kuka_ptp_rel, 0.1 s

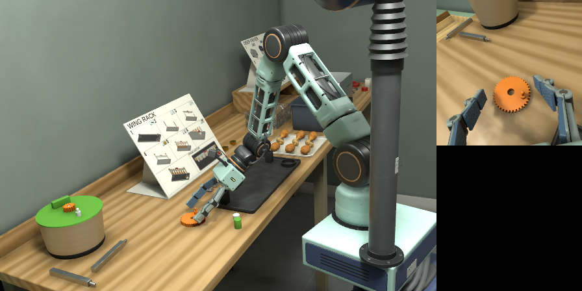R joints 12 39 0 120 90 47 28, 541 95 37, 40 66 -64, 85 -52 -1, 96. Torso joints 340. Base. Camera -450 952 714, 67 -66 -34, -73 -68 -9

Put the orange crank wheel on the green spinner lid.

PTP_REL {A1 -0.02, A2 0.87, A3 0.14, A4 -0.36, A5 0.56, A6 -0.12, A7 -0.69}
